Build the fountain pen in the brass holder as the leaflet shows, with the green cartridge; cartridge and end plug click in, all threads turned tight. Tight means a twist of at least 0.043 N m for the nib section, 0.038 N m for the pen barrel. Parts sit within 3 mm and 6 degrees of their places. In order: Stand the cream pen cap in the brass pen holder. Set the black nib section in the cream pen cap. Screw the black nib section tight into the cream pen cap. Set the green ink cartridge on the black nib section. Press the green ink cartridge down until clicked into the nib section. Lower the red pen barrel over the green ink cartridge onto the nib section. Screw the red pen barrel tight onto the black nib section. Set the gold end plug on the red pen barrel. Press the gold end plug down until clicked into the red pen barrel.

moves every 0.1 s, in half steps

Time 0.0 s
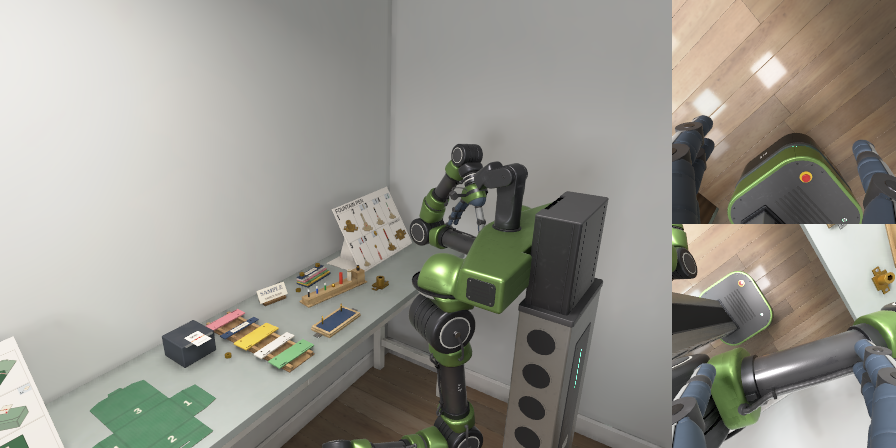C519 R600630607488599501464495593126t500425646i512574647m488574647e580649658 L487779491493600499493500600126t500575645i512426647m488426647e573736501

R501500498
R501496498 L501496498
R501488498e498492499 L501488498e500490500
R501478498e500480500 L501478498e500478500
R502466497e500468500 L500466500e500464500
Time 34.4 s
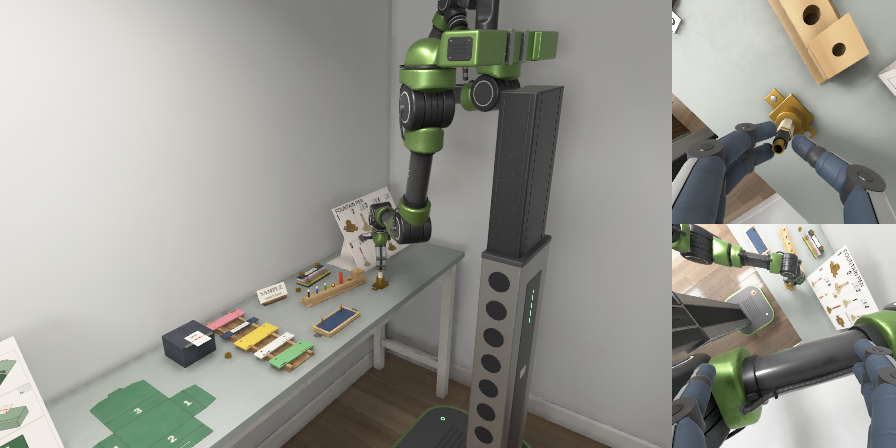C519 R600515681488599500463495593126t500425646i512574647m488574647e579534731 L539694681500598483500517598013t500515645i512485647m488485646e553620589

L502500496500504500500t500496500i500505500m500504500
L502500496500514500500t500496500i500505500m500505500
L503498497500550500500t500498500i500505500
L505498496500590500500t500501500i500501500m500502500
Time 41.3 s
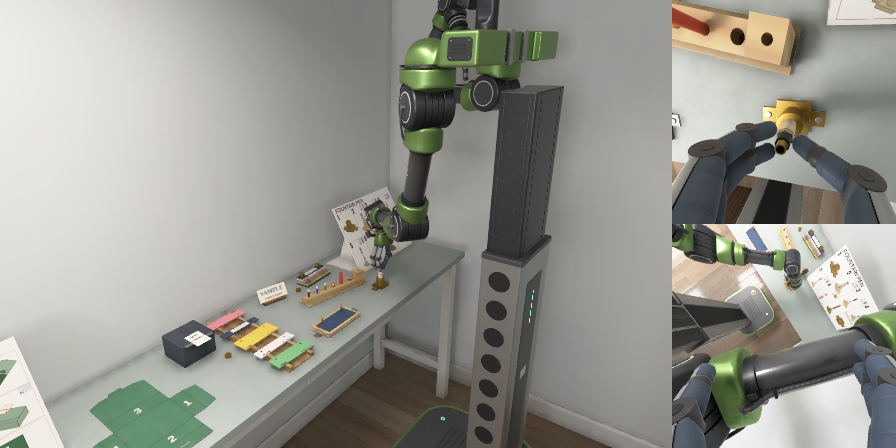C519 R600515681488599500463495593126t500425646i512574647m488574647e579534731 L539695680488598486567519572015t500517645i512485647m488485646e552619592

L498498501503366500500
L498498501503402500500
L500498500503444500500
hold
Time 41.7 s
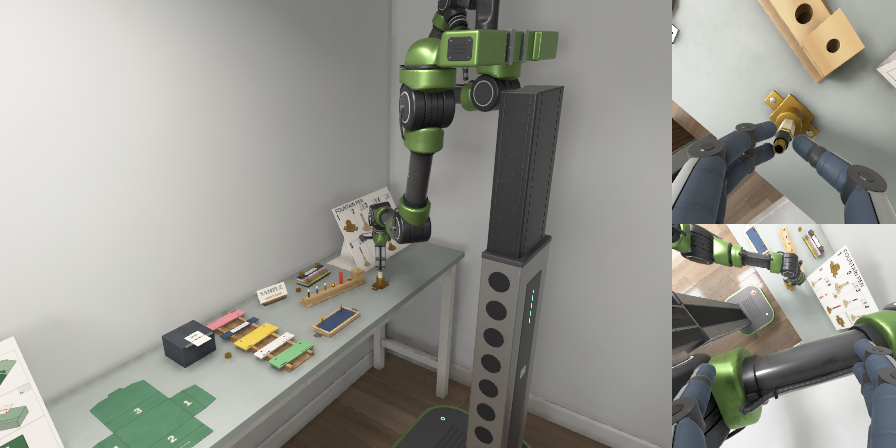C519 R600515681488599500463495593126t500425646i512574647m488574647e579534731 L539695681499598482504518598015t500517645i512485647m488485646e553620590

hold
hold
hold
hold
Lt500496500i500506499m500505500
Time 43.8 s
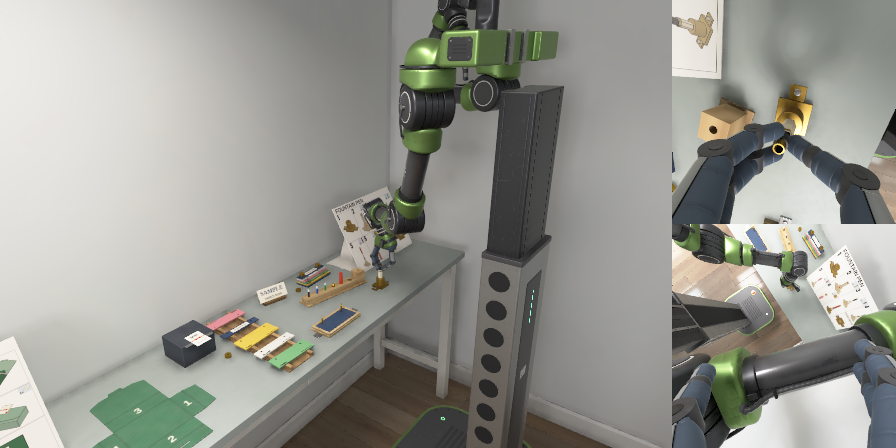C519 R600515681488599500463495593126t500425646i512574647m488574647e579534731 L540695679486598512575518436002t500511644i512492646m488493645e550616601

L498498494499640498500
L496498495500640500500
L496498495498640501500
L496498495498640501500
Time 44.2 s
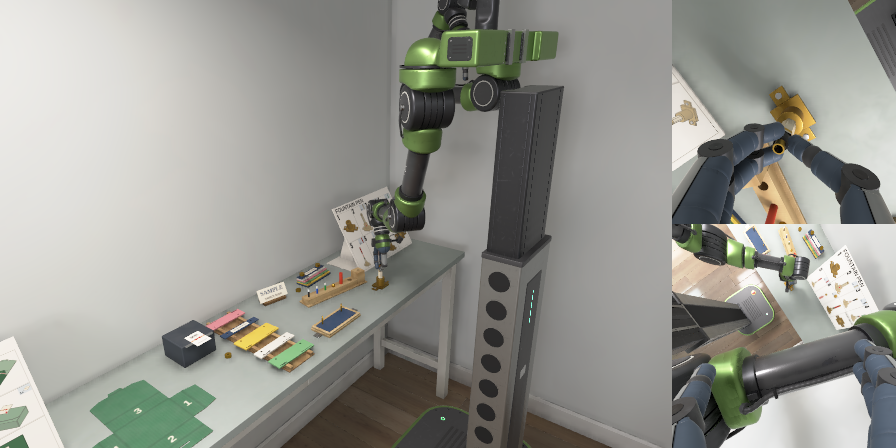C519 R600515681488599500463495593126t500425646i512574647m488574647e579534731 L539695679497598518518519403002t500511644i512492646m488493645e551615603

L495498497497642500500
L495498497497642500500
L496498498498642501500
L497498500500640500500
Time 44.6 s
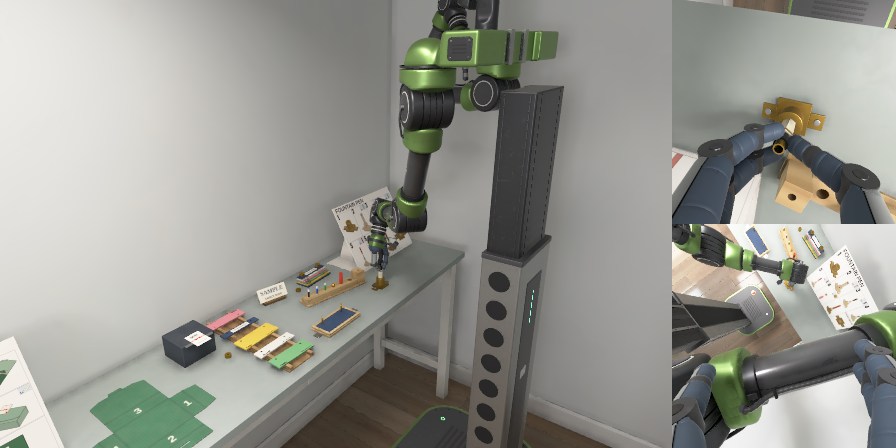C519 R600515681488599500463495593126t500425646i512574647m488574647e579534731 L539695679512598513436518425002t500511644i512492646m488493645e553616602

L496498501500640500500
L498498501500642500500
L498498501501642502500
L500498503501642502500i500509496m500504499
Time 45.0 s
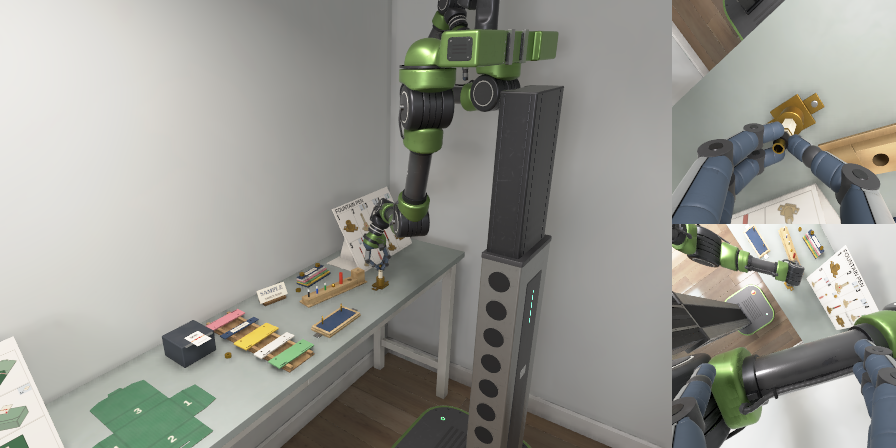C519 R600515681488599500463495593126t500425646i512574647m488574647e579534731 L538695680519598501402519492001t500511644i512491646m488495645e554618597

L501498502501640502500t500491497i500507497m500504499
L501498502501640502500
L504500502501640502500
L504500502503640500500i500510496
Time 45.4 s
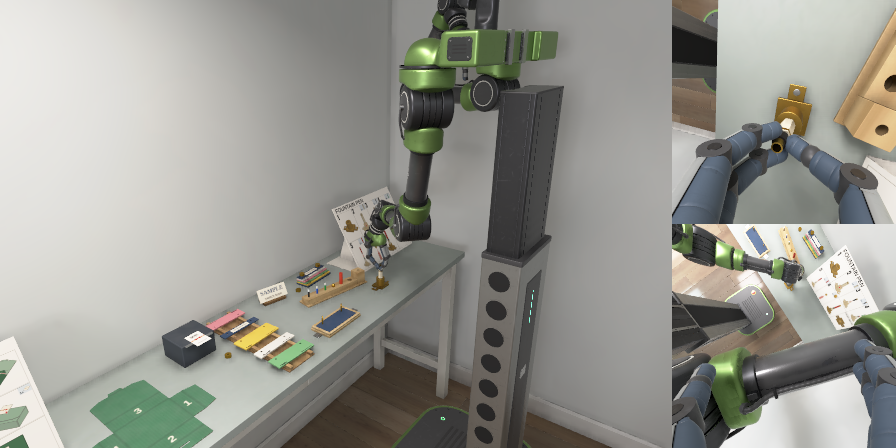C519 R600515681488599500463495593126t500425646i512574647m488574647e579534731 L538695681513598487425518564000t500509644i512490647m488498644e554619592

L506500501503634500500
L504498499503596500500
L502500499503554500500
L500500497502522499500
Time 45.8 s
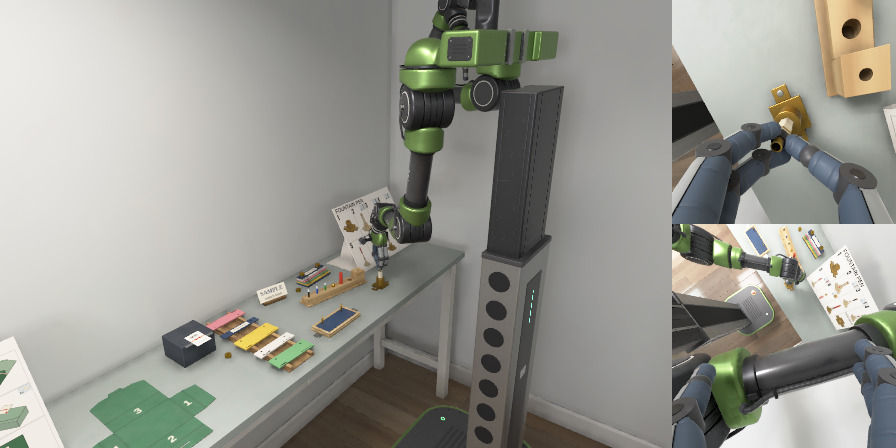C519 R600515681488599500463495593126t500425646i512574647m488574647e579534731 L539695681505598484464517592000t500509644i512489647m488500643e554620590

hold
hold
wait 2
L501498494t500496498i500506498m500499500
Lt500499500i500501500m500499500
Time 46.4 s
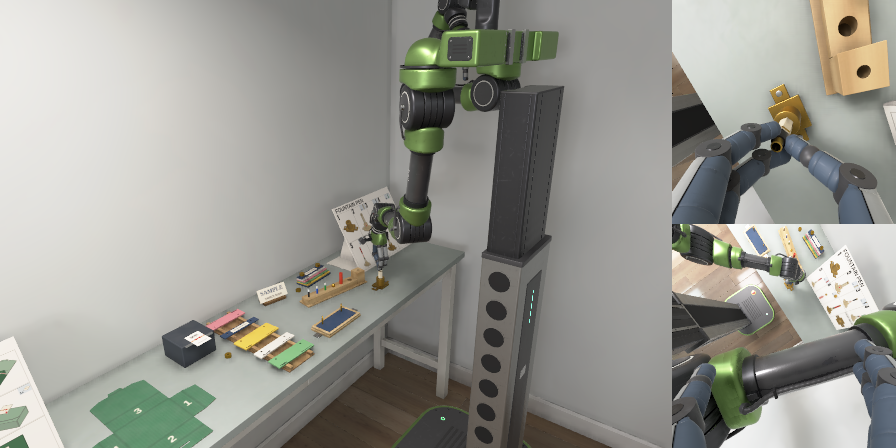C519 R600515681488599500463495593126t500425646i512574647m488574647e579534731 L539695681505599484467517593000t500509644i512488648m488500643e554620590

Lt500502500i500499500m500498500
L501494494500498500500t500503500i500497500m500496501
L501474494498492501500t500504500i500497499m500495501
L496454495500480503500t500502500i500497499m500494501
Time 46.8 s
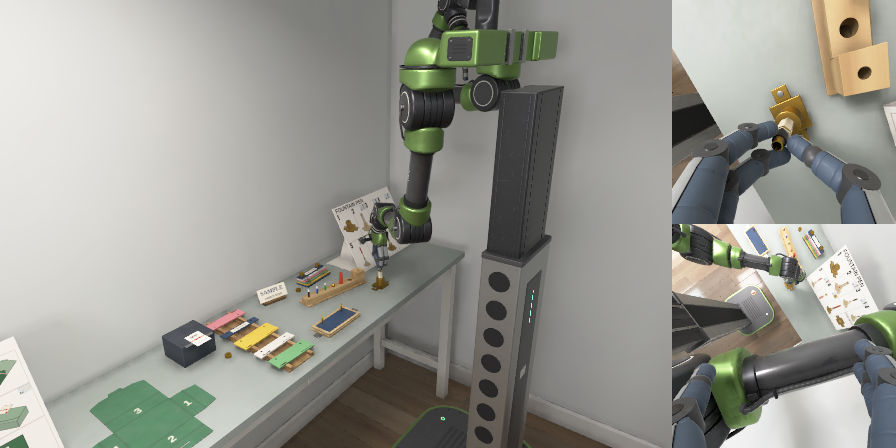C519 R600515681488599500463495593126t500425646i512574647m488574647e579534731 L539694681505598484466517593003t500512644i512485648m488499642e554620589

L473448486505454509500m500494501
L445456478511428517500t500502501m500492502
L415478466518406522500i500500499m500491503
L394496460523392525500t500503501i500501500
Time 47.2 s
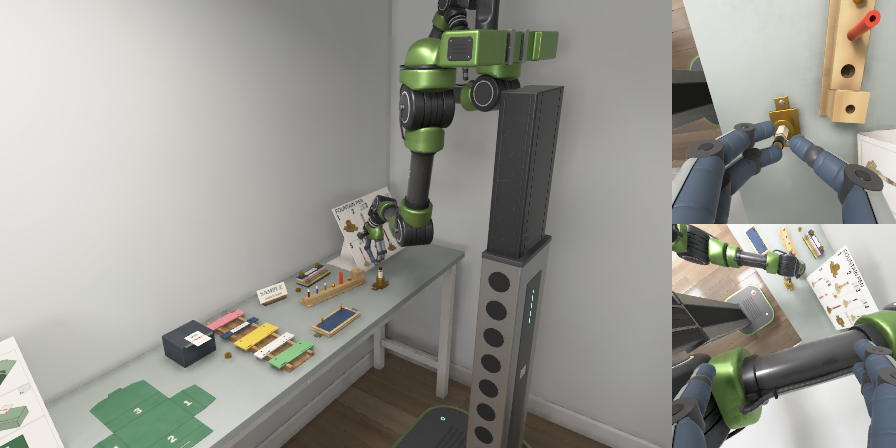C519 R600515681488599500463495593126t500425646i512574647m488574647e579534731 L534687679504599488443512581009t500514645i512483647m488492644e554621585

L382510454529384523500i500501500m500495502
L378514453532380520500m500497501
L381516453536380515500
L386516456537380511500
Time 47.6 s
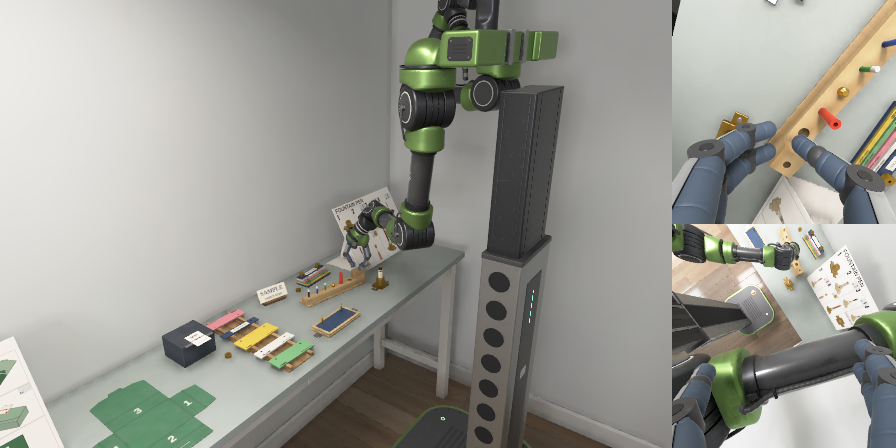C519 R600515681488599500463495593126t500425646i512574647m488574647e579534731 L513689672495600505403494522014t500516645i512484647m488485646e554621582

L394516460541380505500
L403516464543380501500
L411512467546382496500
L421512470549384491500
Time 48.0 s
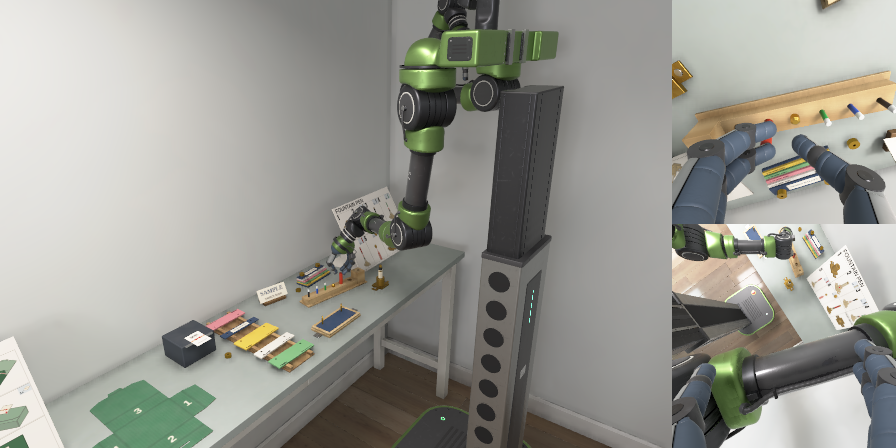C519 R600515681488599500463495593126t500425646i512574647m488574647e579534731 L496692666485596522410496456014t500516645i512484647m488485646e551621583

L432510473553386485500
L443510477553388482500
L453506484553398480500
L464504488547412479500
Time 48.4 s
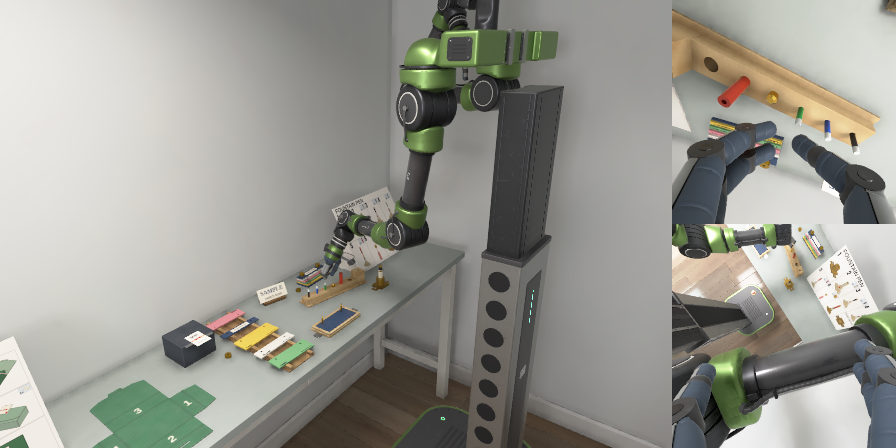C519 R600515681488599500463495593126t500425646i512574647m488574647e579534731 L487693663476590536447519417014t500516645i512484647m488485646e549621583

L477502491534440485500
hold
hold
hold
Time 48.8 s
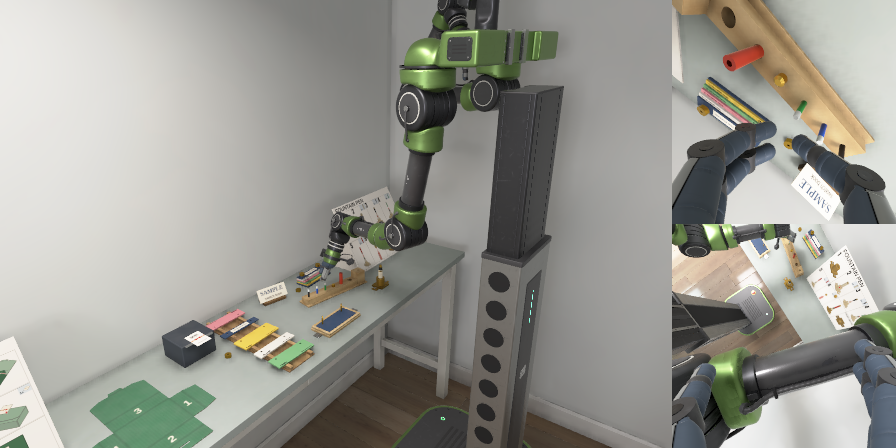C519 R600515681488599501463495593126t500425646i512574647m488574647e579534731 L483694662470585543478538410014t500516645i512484647m488485646e548621582

hold
hold
L502518499
L502536499
L502546499
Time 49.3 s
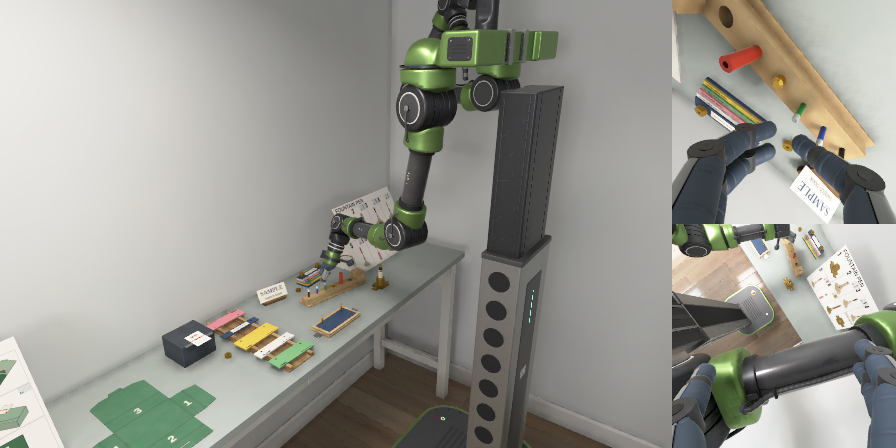C519 R600515681488599501463495593126t500425646i512574647m488574647e579534731 L483696662470585543479538410014t500516645i512484647m488485646e548621583

L502542499
L500532497
L502522496
hold
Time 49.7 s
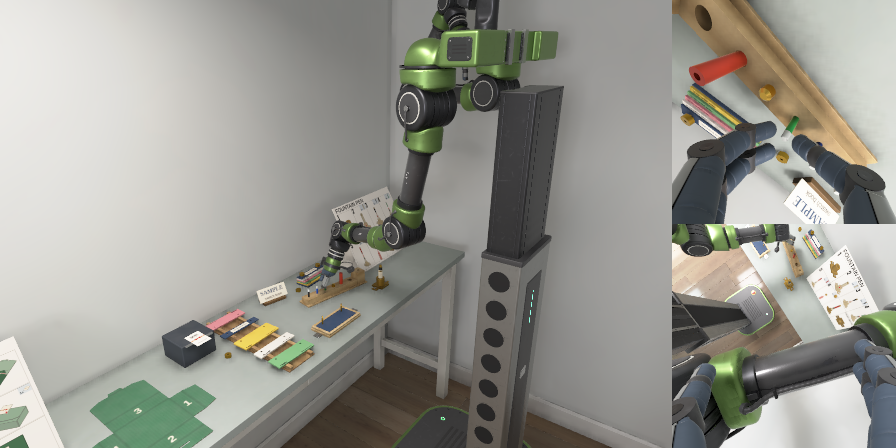C519 R600515681488599500463495593126t500425646i512574647m488574647e579534731 L483702663470585543479538410014t500516645i512484647m488485646e547620585

hold
hold
hold
Lt500495500i500505500m500504500
hold
